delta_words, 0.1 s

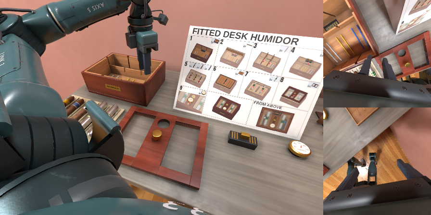R 389 168 -91, 1 100 1, 71 0 -71, 110. L -56 239 463, 0 100 0, 50 0 -87, 30. Base. Head 45 42. Camera 401, 0 67 74, 100 0 0

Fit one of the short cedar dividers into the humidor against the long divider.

R right 0 tipaway 0 L right 0 tipaway 0 B505486463 E500500
